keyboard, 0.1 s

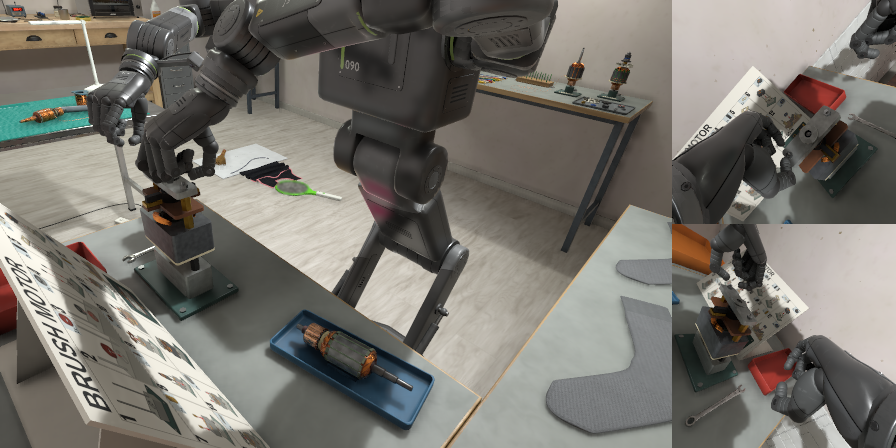R -359 287 691, -5 95 -31, -15 -31 -94, 10, tips 17 29 106, 17 65 108, 6 43 75, -10 40 66, -21 39 60. L -205 270 531, 0 100 0, 87 0 49, 9, tips 17 -30 106, 18 -64 108, 6 -44 74, -10 -41 65, -22 -40 59. Base. Camera 1303, 3 52 85, 100 -6 0

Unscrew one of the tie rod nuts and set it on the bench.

L> e3 x1 little 0 1 1
